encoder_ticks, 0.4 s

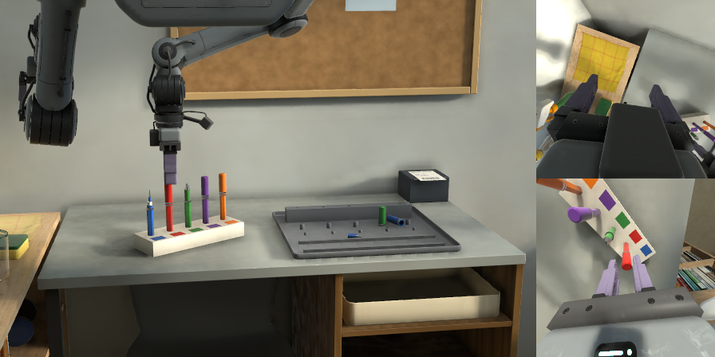R joints 67 -2 -108 85 -70 -22 87, 322 71 169, 0 1 -100, -100 -1 0, 27. L joints -2 8 9 122 4 -96 -2, 466 368 326, 40 19 -90, 17 -98 -12, 94. Torso joints 696. Base. Camera -1459 81 579, 96 -13 -23, -14 -99 0
2807,2022,820,3019,1248,1803,3035,27,2026,2139,2150,3438,2090,952,2023,94,696,0,0,2048

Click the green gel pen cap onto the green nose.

2849,2186,816,3180,1251,1797,3023,27,2025,2139,2150,3438,2090,952,2024,94,696,0,0,2048
